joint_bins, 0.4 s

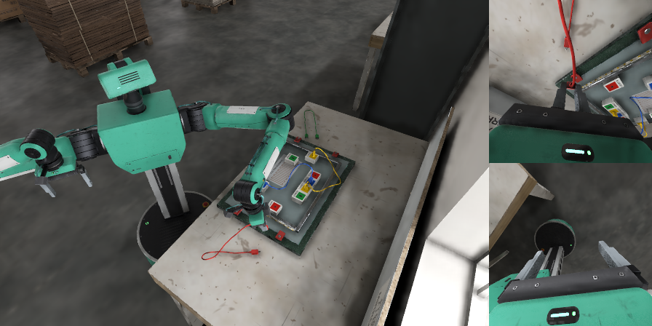R joints 123 66 -80 132 -51 109 -106, 334 -277 299, 0 0 -100, 0 -100 0, 110. L joints 110 47 -109 96 88 -92 -62, 636 333 140, 10 26 -96, -95 31 -1, 17. Torso joints 590. Base. Camera 1141 92 1053, -66 23 -72, 36 93 -3

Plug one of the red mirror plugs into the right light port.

128 128 128 128 128 128 128 255 128 168 146 132 168 127 89 0 128 128 128 128
